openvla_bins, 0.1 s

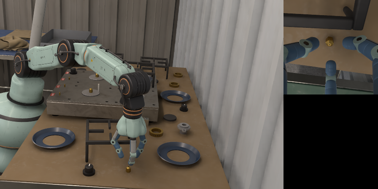R -40 202 1113, -7 92 38, 94 19 -28, 40, tips 0 -28 146, 25 14 146, -24 14 146. Base. Camera 659, 7 -93 -37

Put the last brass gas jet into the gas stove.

127 135 129 127 142 134 56 128 128 128 128 128 128 128 128 128 128 128 128
